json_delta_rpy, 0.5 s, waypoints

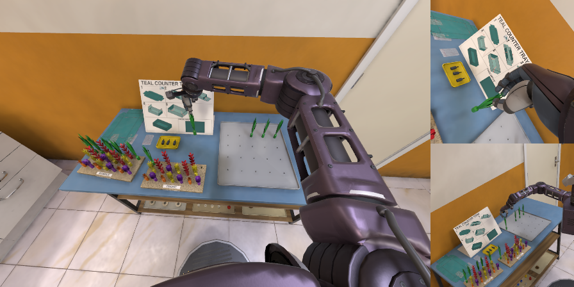R 610 -10 294, 0 0 -100, 98 20 -1, 11, tips 13 28 104, 20 51 105, 5 52 105, -9 36 47, -18 35 43. Base. Head -12 50. Camera 127 -17 647, 63 -13 -77, -20 -98 0

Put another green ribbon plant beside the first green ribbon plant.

{"arm": {"position": {"x": -33.7, "y": 129.8, "z": 12.1}, "rotation": {"roll": 0.2, "pitch": -0.5, "yaw": 5.6}, "grip": 0.00, "thumb": {"thumb_x": 1.1, "thumb_y": 8.0, "thumb_z": -2.0}, "index": {"index_x": -0.8, "index_y": -4.1, "index_z": -1.0}, "middle": {"middle_x": 0.0, "middle_y": -3.1, "middle_z": -1.1}, "ring": {"ring_x": -0.4, "ring_y": -0.4, "ring_z": 0.2}, "little": {"little_x": 0.3, "little_y": 0.1, "little_z": 0.1}}}
